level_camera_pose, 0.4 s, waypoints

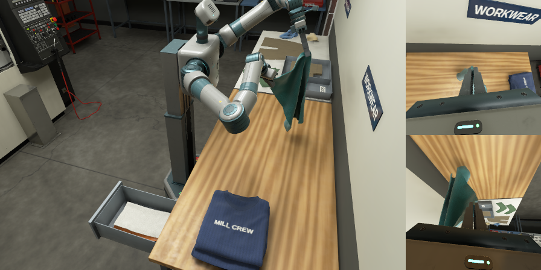R 355 708 1285, 49 73 48, -72 4 69, 4. L 520 556 1316, 34 87 -36, -27 -28 -92, 5. Base. Camera 1941, -1 63 77, 100 2 0
R589677571549573548428504569004 L630639579534587464473472408005 B500500500

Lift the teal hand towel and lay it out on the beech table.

R580669567534587537419506558005 L623643591530593480521473406003
